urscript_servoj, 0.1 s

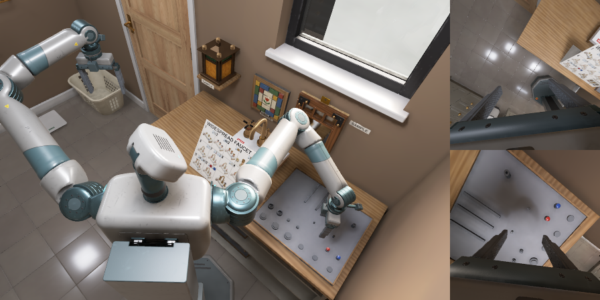R joints 90 27 117 118 103 66 136, 200 -648 102, 0 0 -100, -97 25 0, 96. L joints 129 44 -112 89 -63 98 -139, 605 321 515, 0 0 -100, 0 -100 0, 128. Torso joints 822. Base. Camera -328 -185 1279, 63 -1 -78, 2 -100 2
servoj([1.5775, 0.4713, 2.0423, 2.0673, 1.8064, 1.1570, 2.3727]) # right
rq_move(64) # right
servoj([2.2578, 0.7753, -1.9494, 1.5514, -1.0990, 1.7048, -2.4255]) # left
rq_move(0) # left
set_torso([0.822])
set_base([0.000, 0.000, 0.0000])

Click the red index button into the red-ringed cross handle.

servoj([1.5223, 0.6392, 2.0780, 2.0145, 1.8271, 1.1629, 2.4173]) # right
set_base([0.000, 0.000, -0.0001])
